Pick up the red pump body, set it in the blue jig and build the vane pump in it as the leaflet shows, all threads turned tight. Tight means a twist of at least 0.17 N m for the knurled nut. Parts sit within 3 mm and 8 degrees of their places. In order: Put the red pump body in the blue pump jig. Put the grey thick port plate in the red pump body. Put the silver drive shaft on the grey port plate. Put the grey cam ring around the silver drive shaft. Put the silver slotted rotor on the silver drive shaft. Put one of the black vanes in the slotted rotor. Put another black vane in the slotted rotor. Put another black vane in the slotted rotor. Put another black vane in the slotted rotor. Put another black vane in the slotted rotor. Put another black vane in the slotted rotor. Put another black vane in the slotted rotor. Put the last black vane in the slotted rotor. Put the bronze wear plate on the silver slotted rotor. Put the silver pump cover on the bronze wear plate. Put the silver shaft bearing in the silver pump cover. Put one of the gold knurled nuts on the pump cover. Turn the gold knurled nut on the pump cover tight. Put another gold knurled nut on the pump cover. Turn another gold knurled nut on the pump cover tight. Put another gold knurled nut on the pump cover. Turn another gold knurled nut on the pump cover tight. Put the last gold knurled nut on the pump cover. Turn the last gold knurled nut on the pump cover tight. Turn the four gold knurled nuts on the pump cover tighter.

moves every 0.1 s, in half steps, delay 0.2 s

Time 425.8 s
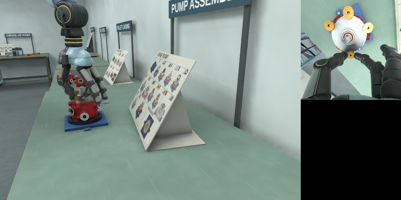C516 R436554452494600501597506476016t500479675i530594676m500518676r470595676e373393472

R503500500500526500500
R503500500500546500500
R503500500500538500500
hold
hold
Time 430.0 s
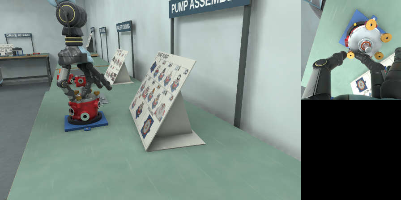C516 R436553452496600496565506576021t500476676i530624657m500521677r470624657e370391464

Rt500525489i500492506m500466483r500492506
Rt500525489i500492506m500465483r500492506
Ri500492505r500492505
Ri500492505r500492505
Ri500492505r500492505
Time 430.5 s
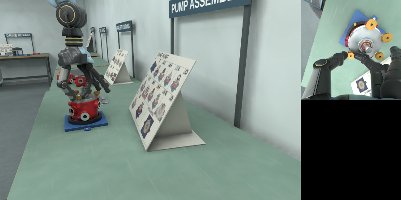C516 R436554452496600496565506576017t500479675i530614665m500519676r470613666e371391464

Ri500493504r500492504
Ri500494504r500493504
Ri500494504r500493504
R501500501500504500500i500494503
R501500501500524500500i500493504r500495503e503502516
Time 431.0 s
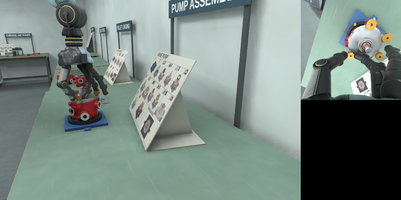C516 R436554452496600496565506576017t500479675i530603672m500519676r470602672e371391464

R501500499500542500500i500494503r500495502
R501500501499536501500
hold
hold
hold
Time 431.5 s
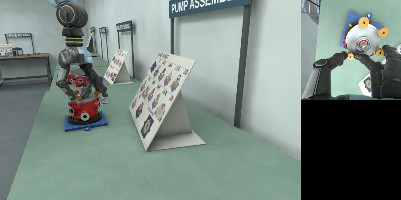C516 R436554453495600496578506562016t500479675i530599674m500517676r470594676e371392467

hold
R505500493500502500500t500513495i500498501m500482493
R505500493500500500500t500501500i500500501m500499500
R503500495499498499500t500499500i500499500m500501500
R503500495499492499500i500499500
R502502496500478500500t500500499i500500499
R503502497499468501500t500500499m500500499r500502499
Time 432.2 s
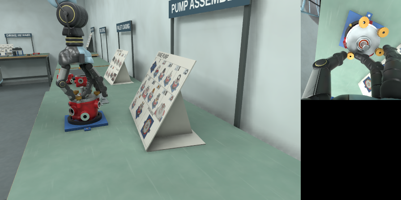C516 R436553453495600496577506563019t500477676i530600674m500519677r470594676e371391467

R501500499499476501500t500498500i500503499m500502500r500504498
Rt500498500
hold
hold
R499500501
